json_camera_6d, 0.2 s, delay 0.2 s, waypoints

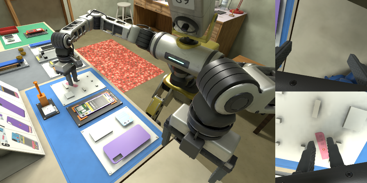R -315 -49 785, -4 75 66, -38 60 -70, 24. L 113 149 361, -4 75 66, 73 47 -49, 110. Base. Camera 523, 4 -75 -66
{"right": {"position": [-0.315, -0.049, 0.785], "rotation": [0.924, 0.280, -0.259, -0.379, 0.603, -0.701], "gripper": 0.024}, "left": {"position": [0.113, 0.149, 0.361], "rotation": [0.682, -0.466, 0.564, 0.731, 0.474, -0.491], "gripper": 0.110}, "base": [0.000, 0.000, 0.000]}

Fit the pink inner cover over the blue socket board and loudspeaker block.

{"right": {"position": [-0.315, -0.039, 0.794], "rotation": [0.925, 0.279, -0.257, -0.377, 0.603, -0.703], "gripper": 0.024}, "left": {"position": [0.112, 0.149, 0.361], "rotation": [0.682, -0.466, 0.564, 0.731, 0.474, -0.491], "gripper": 0.110}, "base": [0.000, 0.000, 0.000]}
